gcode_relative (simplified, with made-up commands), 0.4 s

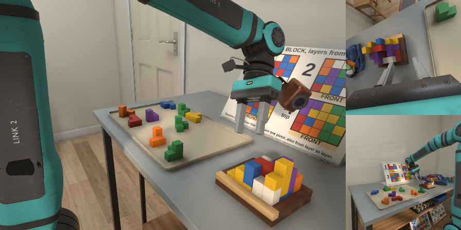R 467 -253 97, -50 -18 -85, 19 93 -31, 49. Camera -19 -463 321, 68 64 -35, 68 -73 0

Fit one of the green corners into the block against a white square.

G91 G1 X37.6 Y108.8 Z-5.5 A-10.7 B-20.7 C7.2 S48.9
